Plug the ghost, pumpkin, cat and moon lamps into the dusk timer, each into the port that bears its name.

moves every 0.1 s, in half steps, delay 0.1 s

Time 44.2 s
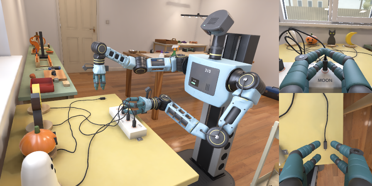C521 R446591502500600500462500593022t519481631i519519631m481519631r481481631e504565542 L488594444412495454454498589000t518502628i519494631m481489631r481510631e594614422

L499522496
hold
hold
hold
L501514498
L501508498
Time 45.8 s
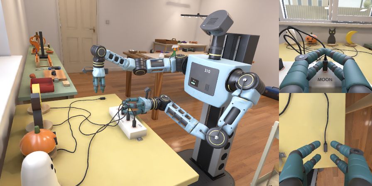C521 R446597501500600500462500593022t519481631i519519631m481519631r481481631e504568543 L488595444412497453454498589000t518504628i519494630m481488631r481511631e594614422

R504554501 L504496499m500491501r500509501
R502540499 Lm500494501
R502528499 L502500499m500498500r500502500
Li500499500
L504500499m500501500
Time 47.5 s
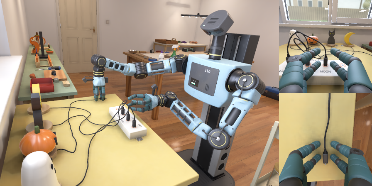C521 R446609501500600500462500593022t519481631i519519631m481519631r481481631e506574545 L496592448412497454454498589022t518519631i519481631m481481631r481519631e597616422

Rt500505500i500496500m500495500r500505500
Rt500505500i500496500m500495500r500505500
Rt500505500i500496500m500495500r500505500
Rt500505500i500496500m500495500r500505500
Rt500505500i500496501m500500499r500501500
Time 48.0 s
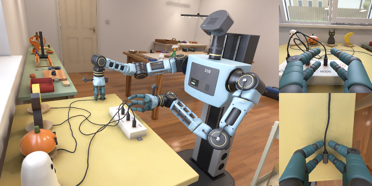C521 R446608501500600500462500593007t519490631i519513631m481513632r481486632e506574545 L496591448412496453454498589022t518519631i519481631m481481631r481519631e597616422

Rt500505500i500496500m500500499r500500499
Rt500505500i500495500m500500499
Rt500505500i500494500
Rt500506500
Ri500493499
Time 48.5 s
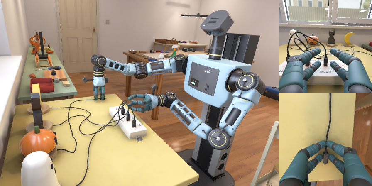C521 R446608501500600500462500593000t519495632i519509632m481514631r481486631e506574545 L496591448412496453454498589022t518519631i519481631m481481631r481519631e597616422

R502496501i500492499
R502490501i500491498
R502476501499500504500t500519489i500473485m500477489r500523489
R504458499494500513500t500533476i500456462m500459470r500541470
R506446500491500522500t500540463i500449441m500451451r500549451
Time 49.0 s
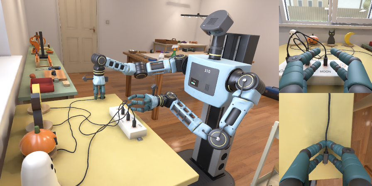C521 R445606501499600500462500593000t519497632i519508633m481512631r481488630e505573545 L496592448412497453454498589022t518519631i519481631m481481631r481519631e597616422

R506442502487500529500
R506446502486498531500t500538466r500547452
R506452502487498529500t499536467e506508548
R504466501489498522500
R504480499
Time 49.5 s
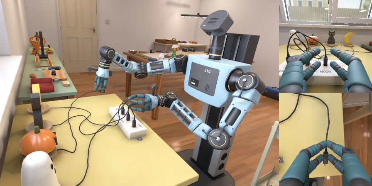C521 R446596502480598491462500592000t519499631i519507633m481511630r481489630e506576554 L496592448412496454454498589022t518519631i519481631m481481631r481519631e597616422

hold
R502496499t500536467
hold
hold
hold
R511494491497500510500 L513492479502500494500
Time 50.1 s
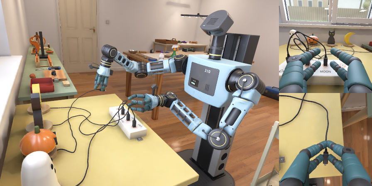C521 R446594502475596488461501592000t519499630i519507633m481511630r481489630e507576557 L496592448412496453454498589022t518519631i519481631m481481631r481519631e596616422

R520490481492500520500 L527482454505500489500
R531486468488498532500 L542472425509500484500e532494449
R540482460484496537500 L552466407510500480500e538488436
R543480455483496541500 L555464396511500478500e540484431
R545482455481496542500 L556462392511500476500e541480433
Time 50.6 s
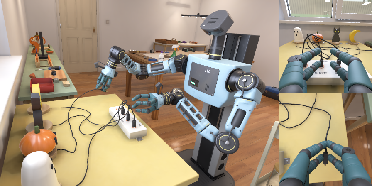C521 R450591496458589482460500592000t519499630i519507633m481511630r481489630e509579561 L503587436412508454454498589022t518519631i519481631m481481631r481519631e601615415

R546484453481496542500 L557462390511500476500e541476435
R544486453481496540500 L559462390510500476500e542470438
R544488451483496541500 L557464390510498476500e543466436
R544490451483496541500 L554470387511498476500e546462439
R546492451483496543500 L548478385511498476500e551462442
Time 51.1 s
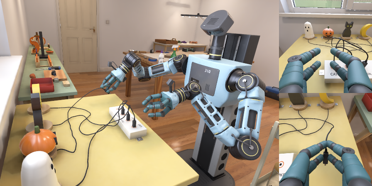C521 R458588486434569470458499591000t519499630i519507633m481511630r481489630e513586567 L514580412414527456454499589022t518519631i519481631m481481631r481519631e611610401

R544492451481496542500 L543488381511500476500e556462448
R544496451481496542500 L537500380511500476500e556462454
R544500451483496543500 L531508380511500476500e552464461
R544502451483496543500 L525510391511498478500e539466470
R542504450483496543500 L521510404511498478500
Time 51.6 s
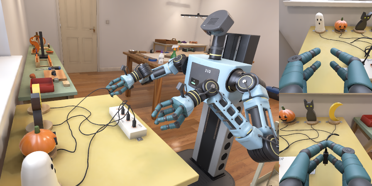C521 R467587475418541461456497590000t519499630i519507633m481511630r481489630e517592567 L522580387421545459454500589022t518519631i519481631m481481631r481519631e622602390

R542506450481496542500 L517508426508498480500
R542508452481496542500e532552476 L513506445507500483500
R542512452483496543500e542560471 L508504467505500489500
R539514454483496543500e549564469
R536514457484498537500e554560468
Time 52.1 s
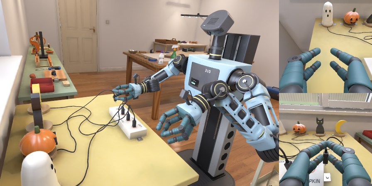C521 R476587464411509455455496589000t519499630i519507633m481511630r481489630e523602563 L525582373427557462454500589022t518519631i519481631m481481631r481519631e626597386

R533514462488498532500e551554470
R526512470492498520500e544540474
R519510479e532530478
Re519516487
hold
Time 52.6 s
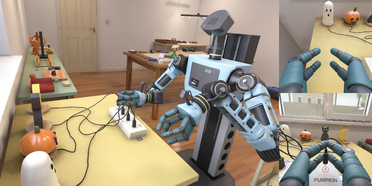C521 R481590457412491454454494589000t519499630i519507633m481511630r481489630e532612557 L525582373427557462454500589022t518519631i519481631m481481631r481519631e626597386

hold
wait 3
R499498504 L501500504
hold
hold
hold
